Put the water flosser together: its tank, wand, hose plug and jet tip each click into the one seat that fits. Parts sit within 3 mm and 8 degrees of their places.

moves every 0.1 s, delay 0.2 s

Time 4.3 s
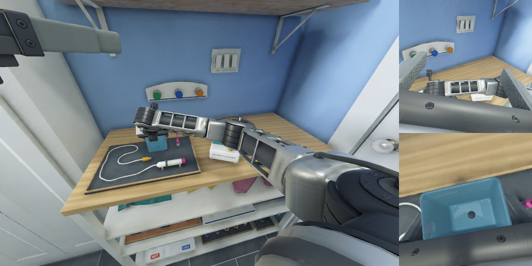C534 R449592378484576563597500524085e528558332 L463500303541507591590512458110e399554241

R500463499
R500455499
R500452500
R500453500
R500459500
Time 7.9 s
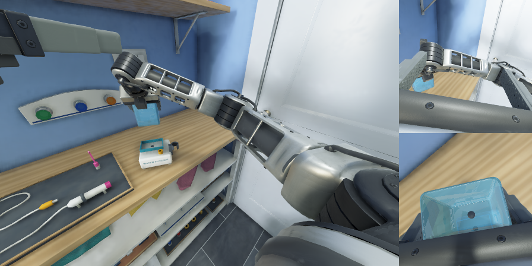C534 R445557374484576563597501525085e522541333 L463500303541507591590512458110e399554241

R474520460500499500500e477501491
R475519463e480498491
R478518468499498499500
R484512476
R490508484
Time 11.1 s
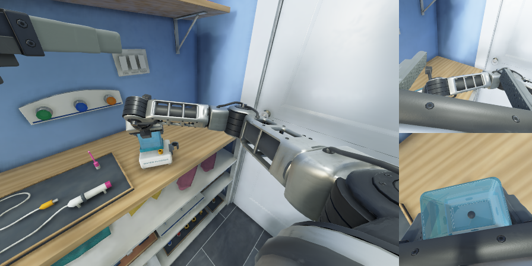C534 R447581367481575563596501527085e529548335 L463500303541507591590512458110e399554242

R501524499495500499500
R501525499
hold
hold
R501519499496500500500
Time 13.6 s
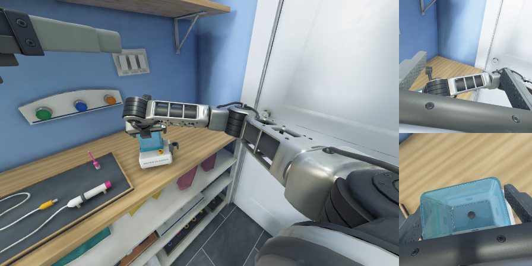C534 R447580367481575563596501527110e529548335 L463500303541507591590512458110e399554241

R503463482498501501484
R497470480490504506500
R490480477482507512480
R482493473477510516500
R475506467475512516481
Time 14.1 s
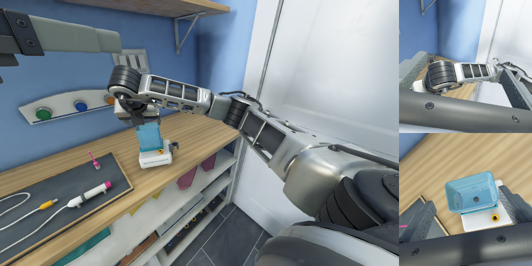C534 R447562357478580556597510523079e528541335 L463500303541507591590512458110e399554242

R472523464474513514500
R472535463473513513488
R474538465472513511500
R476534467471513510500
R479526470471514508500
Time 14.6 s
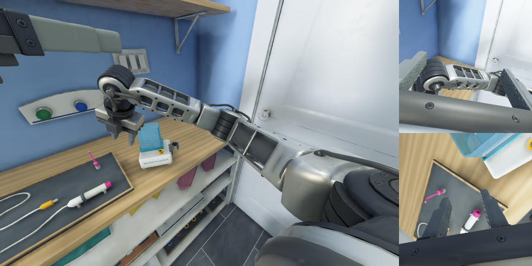C534 R434572338464591520591539487044e520550332 L463500303541507591590512458110e399554242

R482518473471514505500
R484514476470513503500
R486513479470512502500
R491511485472511500500
R496508491474510499500
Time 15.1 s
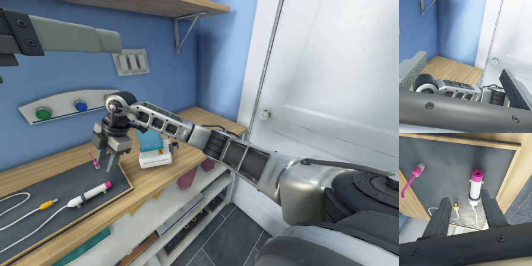C534 R423584323455587479578527444044e514564326 L463500303541507591590512458110e399554242

R499506495480508498500
R500505498486505498500
hold
hold
R500500499500500500500
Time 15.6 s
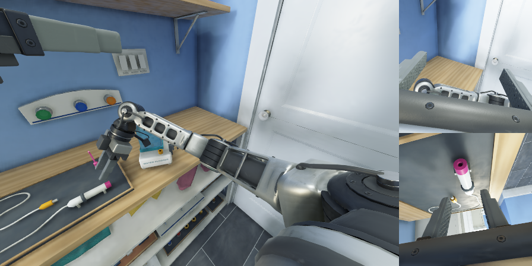C534 R422588319452575455569500428044e513569322 L463500303541507591590512458110e399554242

hold
R499502499
R494510495
R489520489
R487524487
R488522489
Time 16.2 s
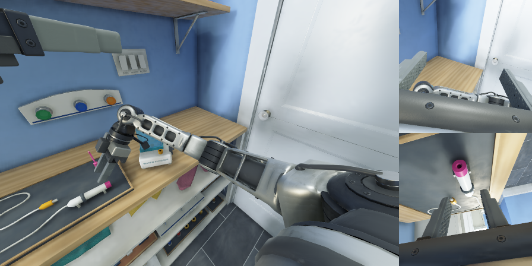C534 R420591317453575454569500428044e512570321 L463500303541507591590512458110e399554242

R490518491
R492514493
R494511494
R495510495
R497506497
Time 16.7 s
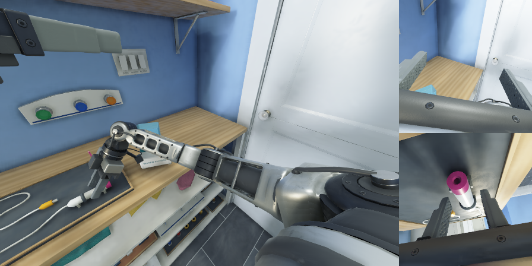C534 R414601311453575454569500428044e509574317 L463500303541507591590512458110e399554242

hold
hold
R500500500500500500464
hold
hold
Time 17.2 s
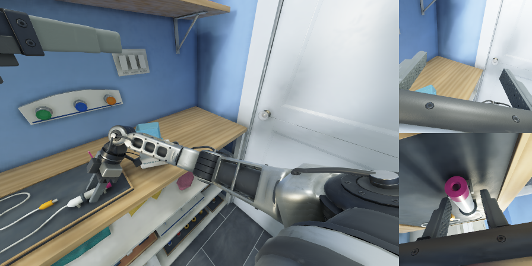C534 R413603310452575454569500428042e508575316 L463500303541507591590512458110e399554242

hold
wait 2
R500489500
R500481501501499501500
R502485502505498502500
R505494504510496503500
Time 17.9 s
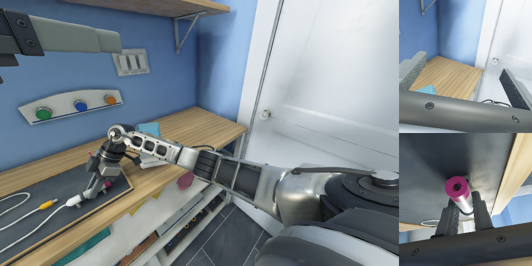C534 R413600310452575455569500428020e508574316 L463500303541507591590512458110e399554241

R514500508517493504500
R524500513523490505500
R530495515527488504500
R531487516528487503500
R531483517528486502500
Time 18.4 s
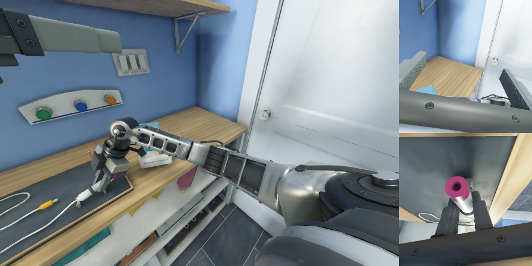C534 R421597315451583473577526441020e515574321 L463500303541507591590512458110e399554241

R531483518528486502500
R531483518528487502500
R530483518528487501500
R527486518528487497500
R524488518527488494500
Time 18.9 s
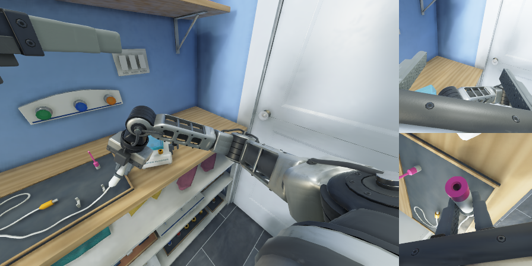C534 R438588325449586507584551484020e531568329 L463500303541507591590512458110e399554241

R523489518527488492500
R523489519528488491500
R530486517527489490500
R539481515526490488500
R543478514524491487500
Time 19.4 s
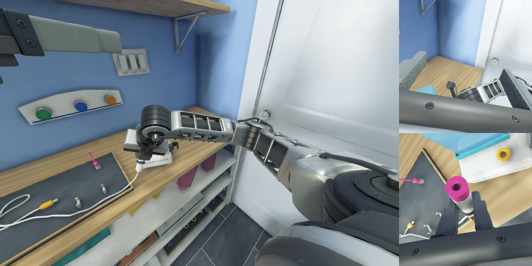C534 R452581335454579540588537530020e542560333 L463500303541507591590512458110e399554241

R540478513521492488500
R531483509516494491500
R521489506511496494500
R510494503506499496500
hold
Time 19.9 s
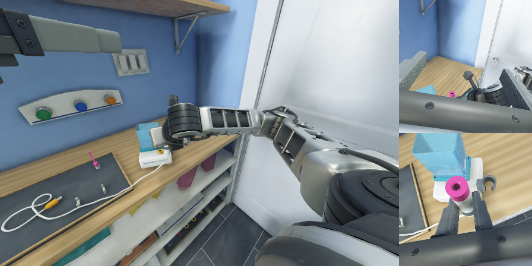C534 R472571342460567562586503551020e557551335 L463500303541507591590512458110e399554242

R499500500500500500500
R500501500
hold
R500500502
R503501511
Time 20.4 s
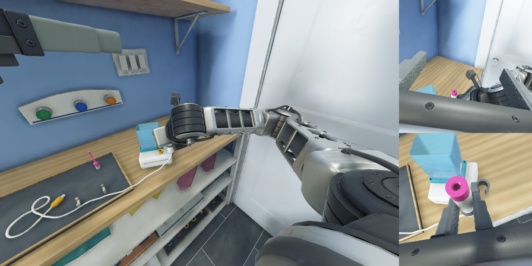C534 R473570342461566564586500552020e559550334 L463500303541507591590512458110e399554242

R506502520
R505502523
R502502523
R499501521
R497501519
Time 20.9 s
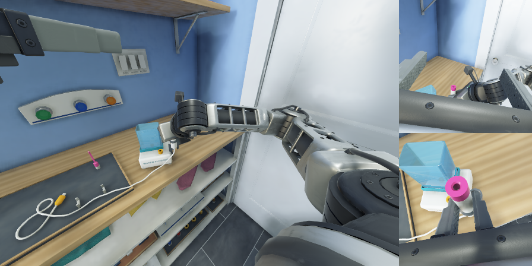C534 R475571351461566564586500552020e564550333 L463500303541507591590512458110e399554242

R497503513
R498507508
R499510503501500500500
R499512501
R499512500
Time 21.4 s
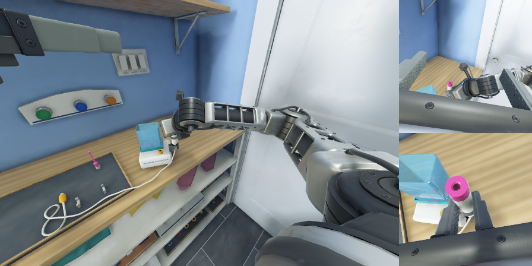C534 R474573358461566564586500552020e565550333 L463500303541507591590512458110e399554242

R500513500
R501513500
R500512500
R500507500
hold
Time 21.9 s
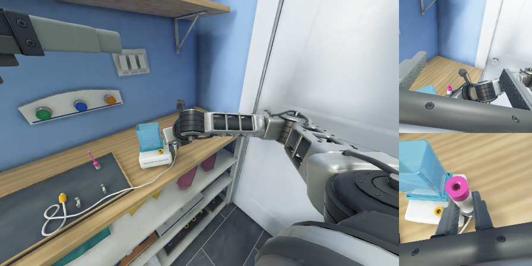C534 R474580358461565565586500552020e566553332 L463500303541507591590512458110e399554242

hold
R501507499498500499500
R501511500497500498500e499500500
R501515499496500498500e499500500
R501519499496500497500e499502500
R501523499495500497500
R501526499
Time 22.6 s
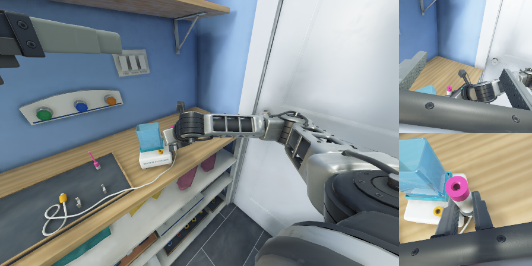C534 R473581359461565565586500552020e566553332 L463500303541507591590512458110e398554242

R501526499494500496500
hold
R501526499
hold
R501525499
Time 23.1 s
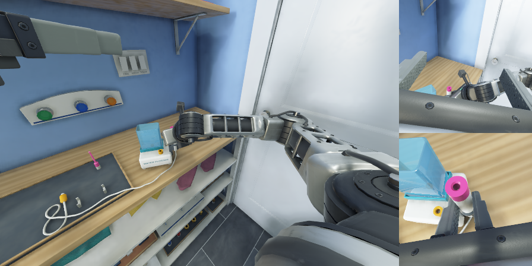C534 R473581359461565565586500551020e566553333 L463500303541507591590513458110e398554242

R501520499496500497500
R501514499497500498500
R500508500498500498500
R500503500499500499500
R501501500
R500499500
hold
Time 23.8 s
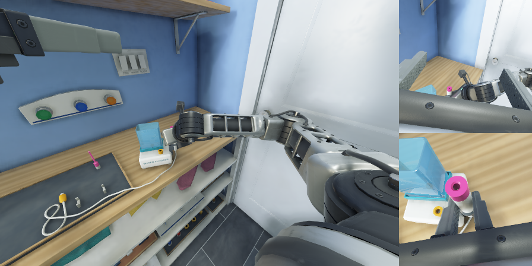C534 R473581358461565565586500551020e566553332 L463500303541507591590512458110e399554242

hold
R501500500500500500524
hold
hold
R500501500
hold
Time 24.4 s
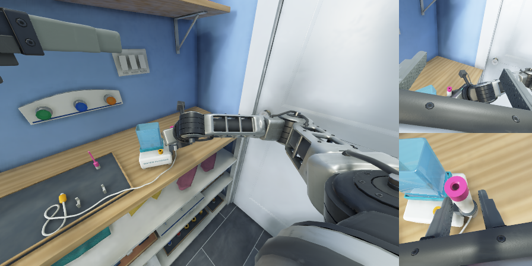C534 R474581358461565565586500552044e566553332 L463500303541507591590512458110e399554242

hold
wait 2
R504491492 L490514501495495499483
R509482484 L480529502489490498466
R515477484 L472540501485486496500
R522477490 L466548502482484496483
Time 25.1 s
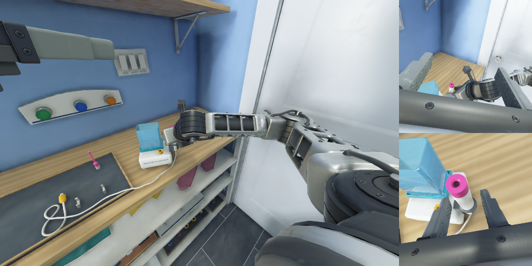C534 R475578356461566565586500552044e566553332 L460504303536511592592509463079e398555240

R531479504 L463552502483482496500
R538481518 L463552501485482496482
R541478525 L463552501485482496500
R540476525 L463552501485482497495
R536478522 L463551500486481497500
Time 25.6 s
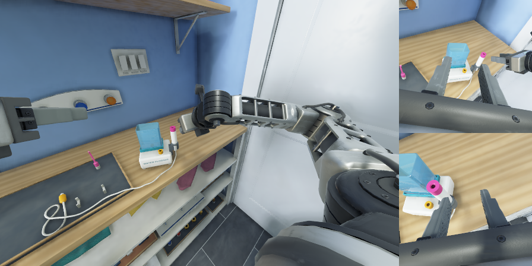C534 R491566358461566565586500552044e580546327 L441531304509537592600494493041e394562230

R533483520 L463551500487481497500
R525488515 L463551500488480498500
R516492510 L463551499489479498500
R508496505 L463550498489479498500
L463550498489479499500e498502491
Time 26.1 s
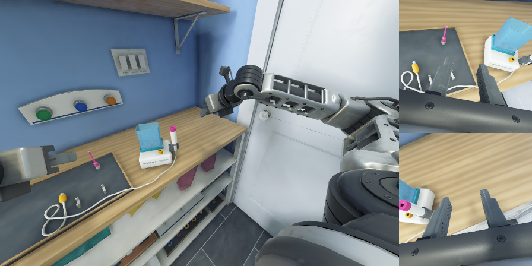C534 R508557368461566565586500552044e597538316 L420559304480559578595491531036e393571220

R500500500 L466547498490478500500e492490494
L469542498492479500500e492485499
L476532498494483500500e494487501
L484521498496489500500e497490503
L492509499498495500500e498494502
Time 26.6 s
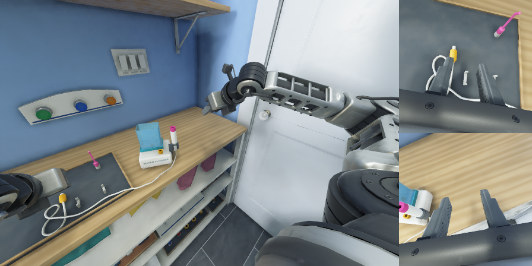C534 R509556369461566565586500551044e598538314 L402585302455572553575498566036e391570216

L498502500499499500500
hold
L501500500500500500500
hold
L500502501
L495510505
L490519509
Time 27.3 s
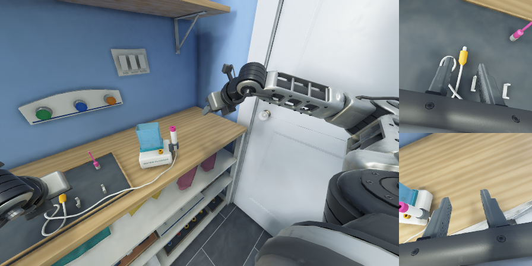C534 R509556369461566565586500551044e598538314 L399588302451573547569500572036e390567216

L489522510
L490520510
L492516508
L493513506
L494511505500499500500
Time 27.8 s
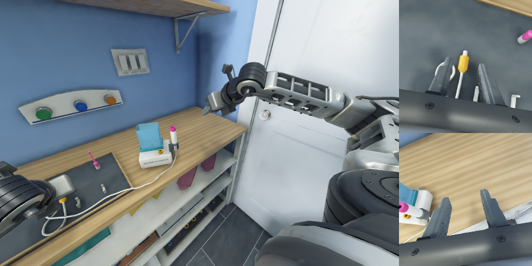C534 R509556369461566565586500552044e598538314 L394597306451573547569500572036e391570216

L495509505
L498506503500500500500
hold
hold
L500499500500500500464
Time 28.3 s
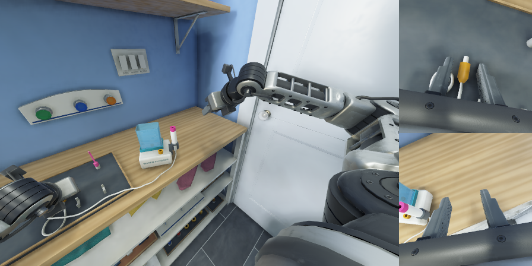C534 R509556369461566565586500552044e598538314 L391603309451573547569500572036e392572217

hold
hold
hold
hold
hold
L500489499
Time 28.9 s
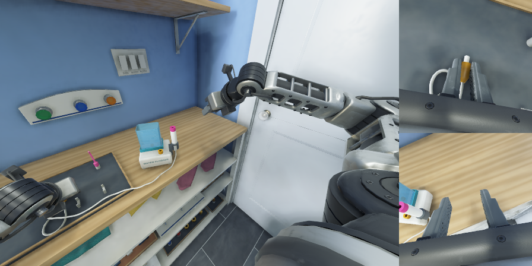C534 R509556369461566565586500552044e598538314 L391603309451573547569500572014e392572217

L501478498500501501500
L503477498497507504500
L506480497493515508500
L511481494490521512500
L515480492488525515500
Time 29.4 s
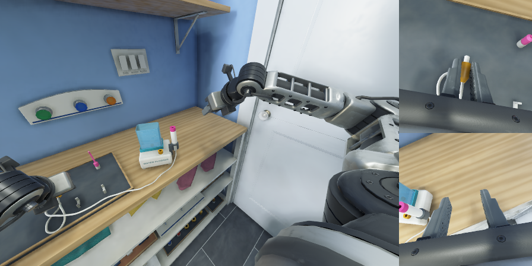C534 R509556369461566565586500552044e598538314 L393595308451573548574505567014e391569217

L517480493487527516500
L517480494487527515500
L518481494487527515500
L519481494487527516500
L520482496487527516500
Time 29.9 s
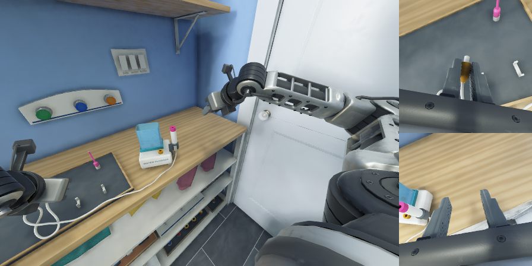C534 R509556369461566565586500551044e598538314 L401583305456572554590540520014e387559216

L522483497487527516500
L524483500488527517500
L526484503490527518500e501479513
L528488507491527518500
L528493511491527518500
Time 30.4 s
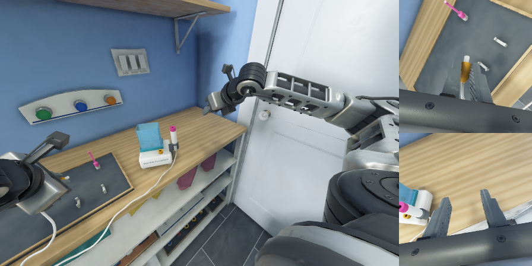C534 R509556369461566565586500551044e598538314 L413574303462572558568564465014e385549219

L527498515491527518500
L526501518491527518500
L526503519491527518500
L525503519491527518500
L524504520492527519500
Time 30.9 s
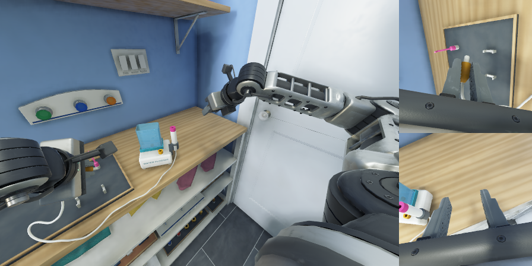C534 R509556369461566565586500551044e598538314 L428572311469571563516570430014e389541230

L523505522493527520500
L522507524494526520500
L521508524494526520500
L520508524495527520500
L521507525495527520500
